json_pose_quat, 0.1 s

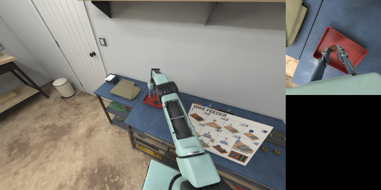R 663 336 847, 7 6 -100, 67 -74 0, 29. Base. Camera -5 165 1542, 65 26 -71, 37 -93 0
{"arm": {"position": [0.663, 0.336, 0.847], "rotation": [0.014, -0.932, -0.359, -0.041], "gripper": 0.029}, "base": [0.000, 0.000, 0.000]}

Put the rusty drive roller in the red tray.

{"arm": {"position": [0.664, 0.333, 0.826], "rotation": [0.015, -0.932, -0.359, -0.042], "gripper": 0.001}}
